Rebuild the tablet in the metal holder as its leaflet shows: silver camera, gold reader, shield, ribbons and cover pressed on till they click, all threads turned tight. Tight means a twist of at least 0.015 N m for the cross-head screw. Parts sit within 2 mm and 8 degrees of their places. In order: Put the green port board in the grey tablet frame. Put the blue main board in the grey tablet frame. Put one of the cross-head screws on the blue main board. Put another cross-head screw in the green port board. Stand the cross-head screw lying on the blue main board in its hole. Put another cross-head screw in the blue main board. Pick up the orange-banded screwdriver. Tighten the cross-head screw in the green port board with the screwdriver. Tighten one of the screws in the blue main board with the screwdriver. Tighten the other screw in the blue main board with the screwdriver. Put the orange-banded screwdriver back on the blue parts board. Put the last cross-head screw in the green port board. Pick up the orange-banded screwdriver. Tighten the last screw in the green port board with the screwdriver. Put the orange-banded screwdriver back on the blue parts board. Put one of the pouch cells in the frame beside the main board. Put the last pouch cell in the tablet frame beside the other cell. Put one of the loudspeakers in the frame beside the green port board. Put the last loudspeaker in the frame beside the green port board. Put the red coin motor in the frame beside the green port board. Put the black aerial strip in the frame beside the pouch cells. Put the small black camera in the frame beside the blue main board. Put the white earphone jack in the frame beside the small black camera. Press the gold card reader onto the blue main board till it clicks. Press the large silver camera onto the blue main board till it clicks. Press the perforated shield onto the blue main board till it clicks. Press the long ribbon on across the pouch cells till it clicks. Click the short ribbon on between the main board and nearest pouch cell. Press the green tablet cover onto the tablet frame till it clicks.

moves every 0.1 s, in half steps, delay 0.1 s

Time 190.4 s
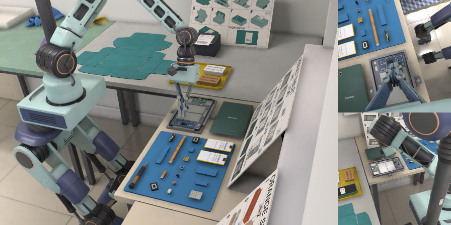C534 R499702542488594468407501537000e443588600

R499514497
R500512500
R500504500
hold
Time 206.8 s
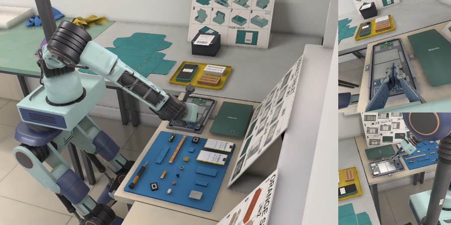C534 R509706541529564571593499463000e429599482

R500490500
R500488500
R500494500
hold
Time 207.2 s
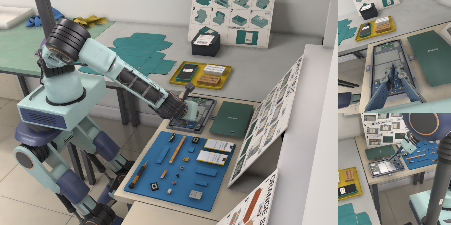C534 R509704541529564571593499463005e428597483

hold
R503490508492500503508
R506480516481500506500
R508480535470500512500
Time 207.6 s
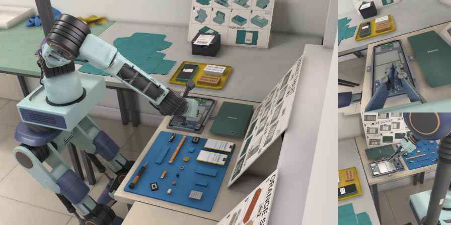C534 R510702543527569567593499463012e429591488

R510484549464500516500
R513488564455500518500
R515492570450500520500e549438655
R519498571450500520500e545464642
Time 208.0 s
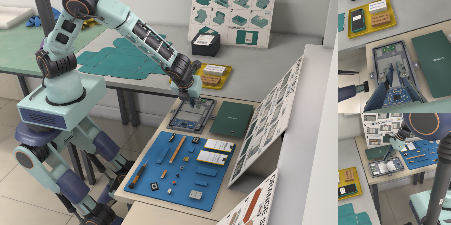C534 R513699556516590541593500463013e439575517

R518502569451500518500e547484632
R516508563455500516500e547500623
R513514555460502514500e544514610
R510518538470502512500
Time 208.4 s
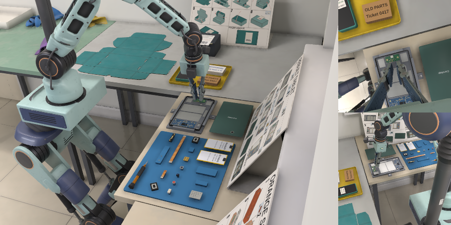C534 R516700570504599510593500463013e449575543

R507518523479500506500
R502514510490500502500
hold
hold
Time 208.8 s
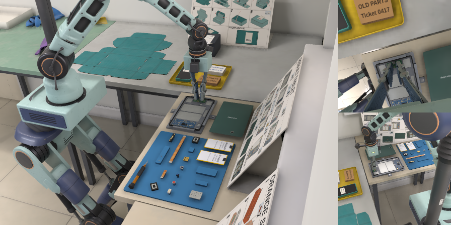C534 R517703573501600500593499463013e453577551

hold
R501506498
R501510498
R501510498
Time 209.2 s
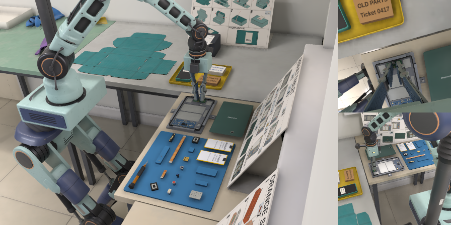C534 R517704573501600500593499463013e454578550

R498506499
R497504501
hold
R496504500499500502500
